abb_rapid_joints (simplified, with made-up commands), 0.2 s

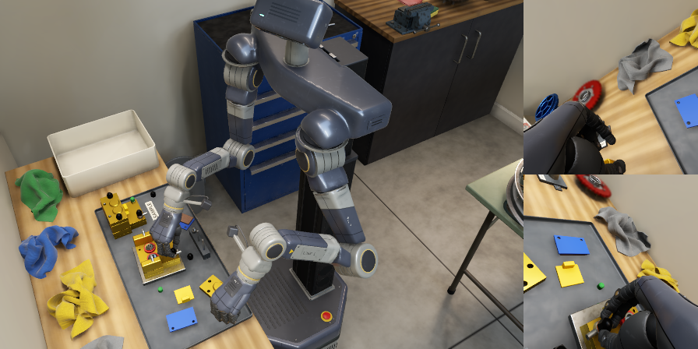R joints -31 14 3 95 3 -73 -5, 459 23 80, -1 0 -100, 84 55 0, 9, tips 15 34 124, 23 60 125, 6 57 125, -10 41 58, -22 40 52. L joints 88 39 -72 118 34 -87 15, 425 353 196, 0 0 -100, -98 -17 0, 12, tips 15 -28 124, 15 -66 126, 6 -43 74, -10 -40 66, -22 -39 60. Torso joints 646. Base. Camera 638 915 1272, -34 -62 -71, -88 48 0
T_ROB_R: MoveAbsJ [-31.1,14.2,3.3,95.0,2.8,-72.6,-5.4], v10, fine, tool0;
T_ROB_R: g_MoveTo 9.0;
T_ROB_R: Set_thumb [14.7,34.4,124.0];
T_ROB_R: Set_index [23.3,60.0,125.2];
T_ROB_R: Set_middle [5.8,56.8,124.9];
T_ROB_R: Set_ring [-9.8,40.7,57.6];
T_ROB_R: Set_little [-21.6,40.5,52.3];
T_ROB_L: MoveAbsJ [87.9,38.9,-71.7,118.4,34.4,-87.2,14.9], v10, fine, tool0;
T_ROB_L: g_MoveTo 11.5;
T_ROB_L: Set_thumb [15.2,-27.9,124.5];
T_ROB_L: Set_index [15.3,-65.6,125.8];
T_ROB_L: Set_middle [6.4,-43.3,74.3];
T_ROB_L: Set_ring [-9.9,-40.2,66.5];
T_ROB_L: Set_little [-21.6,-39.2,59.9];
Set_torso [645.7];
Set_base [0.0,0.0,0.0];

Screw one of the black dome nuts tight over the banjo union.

T_ROB_R: MoveAbsJ [-45.1,15.3,9.1,93.9,-19.8,-76.0,27.4], v300, fine, tool0;
T_ROB_R: g_MoveTo 0.0;
T_ROB_R: Set_thumb [17.8,50.5,118.9];
T_ROB_R: Set_index [22.5,52.2,123.0];
T_ROB_R: Set_middle [5.6,50.3,122.0];
T_ROB_R: Set_ring [-9.8,41.4,56.1];
T_ROB_R: Set_little [-21.5,41.2,50.8];
T_ROB_L: MoveAbsJ [87.8,38.9,-71.7,118.3,34.4,-87.1,14.9], v10, fine, tool0;
T_ROB_L: g_MoveTo 11.3;
T_ROB_L: Set_thumb [15.2,-27.1,124.1];
T_ROB_L: Set_index [15.2,-65.4,125.8];
T_ROB_L: Set_middle [6.4,-43.2,74.4];
T_ROB_L: Set_ring [-9.9,-40.3,66.6];
T_ROB_L: Set_little [-21.1,-39.5,59.5];
